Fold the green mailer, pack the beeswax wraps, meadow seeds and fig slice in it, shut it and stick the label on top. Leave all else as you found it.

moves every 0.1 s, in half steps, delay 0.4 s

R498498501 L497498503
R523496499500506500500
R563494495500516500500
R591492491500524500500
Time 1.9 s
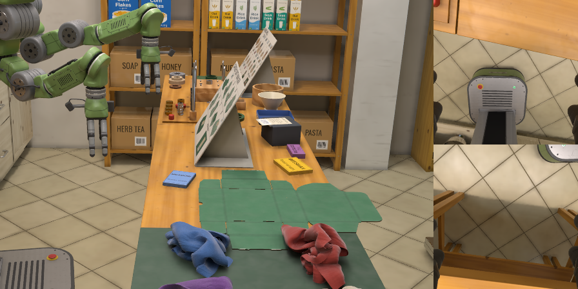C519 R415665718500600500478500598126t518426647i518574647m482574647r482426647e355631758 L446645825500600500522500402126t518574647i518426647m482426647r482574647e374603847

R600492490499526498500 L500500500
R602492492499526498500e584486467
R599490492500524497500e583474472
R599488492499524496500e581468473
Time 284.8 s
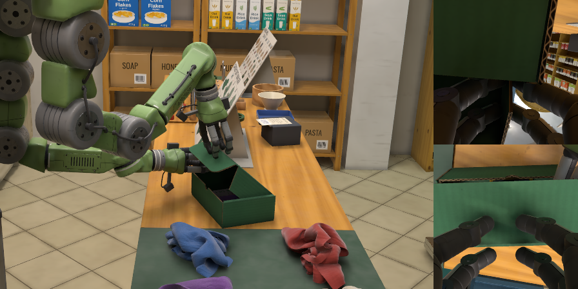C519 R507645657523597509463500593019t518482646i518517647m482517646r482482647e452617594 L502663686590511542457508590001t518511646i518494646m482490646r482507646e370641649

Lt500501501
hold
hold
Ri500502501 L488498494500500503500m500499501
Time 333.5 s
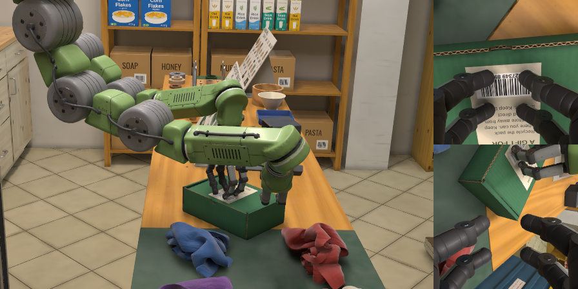C519 R539645597500564577501423564028t519478647i518522647m482522647r482477647e466605579 L512669643500600500436500577023t519519647i518481646m482481647r482519646e441615673

Lm500499501
hold
Lm500498501
R496498501
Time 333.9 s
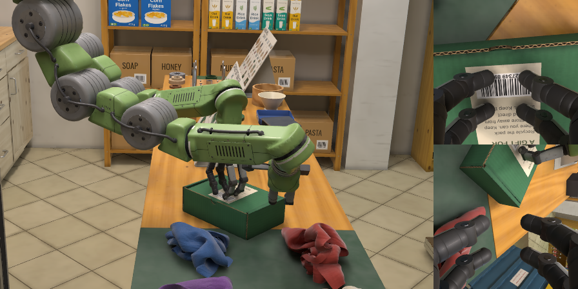C519 R542644595504564577503423564028t519478647i518522647m482522647r482477647e468603577 L512669643501600500436500577023t519519647i518481646m482481646r482519646e441615673

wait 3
Rt500494500i500506500m500506500r500495500 L495478504t500505499i500494500m500492500r500507501
Rt500489500i500511500m500511500r500489500 L494448505t500511499i500489500m500484500r500514501
Rt500485500i500516500m500516500r500485500 L487430516500504500500t500515500i500484501m500482500r500517500
Rt500487500i500514500m500514500r500486500 L470436532500508500500t500516501i500483501m500484500r500517500
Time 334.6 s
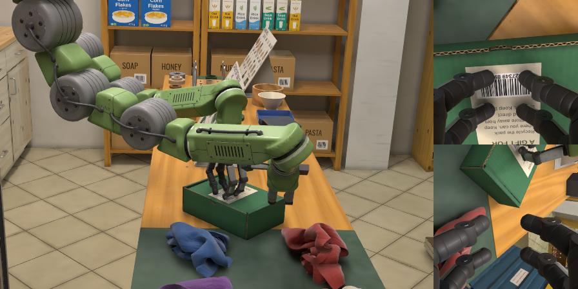C519 R541644595504564577503423564028t519478647i518522647m482522647r482477647e467603577 L512669643501600500436500577023t519519647i518481646m482481646r482519646e441615673

L453454553500514500500t500511500i500488500r500510499
L443472570498516501500m500496500
L437484577500518503500
L437486577501520502500r500501500
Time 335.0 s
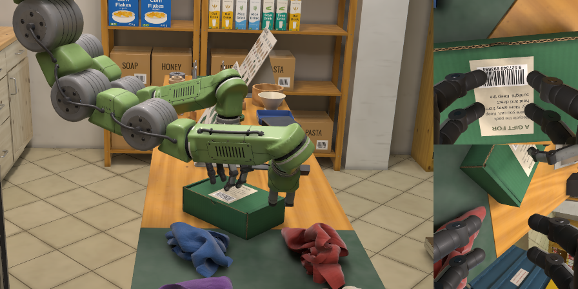C519 R542644595504564577503423564048t519467647i518532647m482532647r482468647e467603577 L512660644500600500437500577043t519530646i518471646m482468647r482531647e441615674

L437488577503520503500i500499500
L438488579503518503500
L437488577501518502500
L437488577501520502500
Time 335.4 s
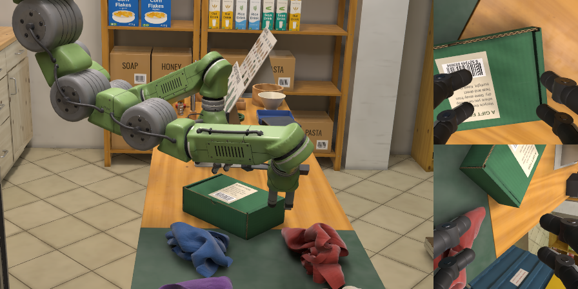C519 R541644595504564577503423564065t519459647i518541647m482541647r482459647e467603577 L501654657501600499445501584065t519541646i518460647m482459647r482540646e432619681

L435488579501520502500
L435488579501518502500
L437488577501518502500
L441488574503518503500
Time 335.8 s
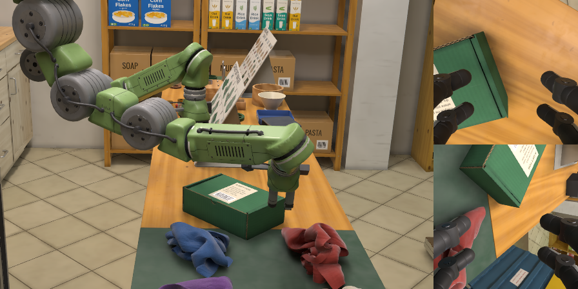C519 R542644595504564577503423564065t519459647i518541647m482541647r482459647e468603577 L489651672501600499457501590066t519541646i518459647m482459647r482541646e418617690

L461492547503512503500
L484496518
Le488466502
Le490470500
